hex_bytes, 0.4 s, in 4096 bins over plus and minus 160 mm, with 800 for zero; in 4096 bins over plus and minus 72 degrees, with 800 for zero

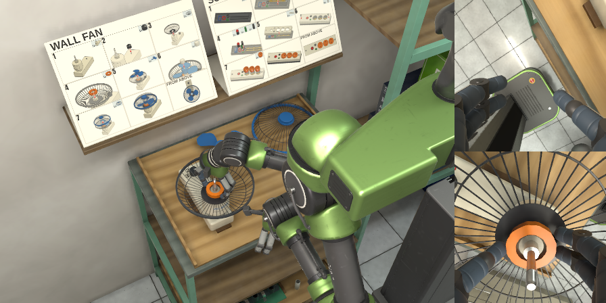R -55 1335 973, 0 100 0, 86 1 -51, 52, tips 0 -35 145, 12 35 147, -12 34 147. L 86 1357 806, -20 98 -7, 17 10 98, 51, tips 0 35 145, 12 -34 147, -12 -34 147. Base. Camera 2354, -1 77 64, 100 1 0

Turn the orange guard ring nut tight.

80380080B7F7801BD19F88007E08018007C180180082280180380480280080080096E800800800800800800800800800800800800
